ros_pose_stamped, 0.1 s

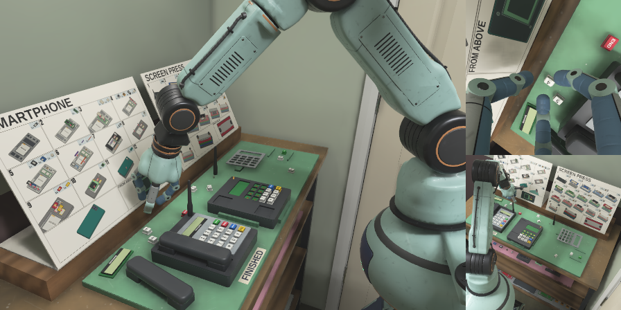R 556 154 90, 35 -6 -93, -92 13 -36, 28, tips 0 -22 146, 20 11 147, -19 11 147. Base. Camera 159 755 526, 29 -86 -41, -95 -32 2
pose: {position: {x: 0.5561, y: 0.1538, z: 0.0904}, orientation: {x: -0.643, y: 0.743, z: -0.143, w: 0.115}}
gripper: {position: 0.0283}
thumb: {thumb_x: 0.0000, thumb_y: -0.0218, thumb_z: 0.1465}
index: {index_x: 0.0195, index_y: 0.0114, index_z: 0.1469}
middle: {middle_x: -0.0192, middle_y: 0.0107, middle_z: 0.1470}
base: {forward: 0.0000, left: 0.0000, turn_left: 0.000}

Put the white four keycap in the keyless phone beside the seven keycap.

pose: {position: {x: 0.5374, y: 0.1189, z: 0.1147}, orientation: {x: -0.659, y: 0.747, z: -0.067, w: 0.051}}
gripper: {position: 0.0276}
thumb: {thumb_x: 0.0000, thumb_y: -0.0219, thumb_z: 0.1465}
index: {index_x: 0.0188, index_y: 0.0108, index_z: 0.1467}
middle: {middle_x: -0.0186, middle_y: 0.0104, middle_z: 0.1463}
base: {forward: 0.0000, left: -0.0001, turn_left: 0.000}
